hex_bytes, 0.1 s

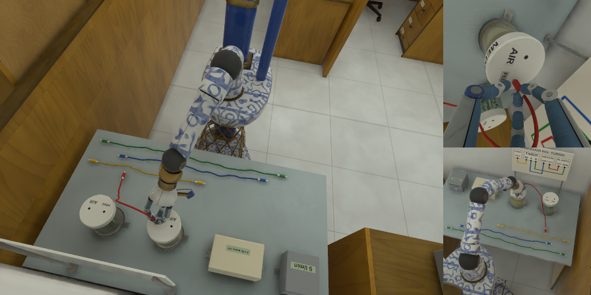R -161 917 265, -26 85 -45, -27 -52 -81, 15, tips 0 -21 146, 9 10 147, -10 8 147. Base. Camera 1102, 6 85 52, 100 -7 0

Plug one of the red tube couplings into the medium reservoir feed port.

8057EC817800800800FCC800800800800800800800800800800800800
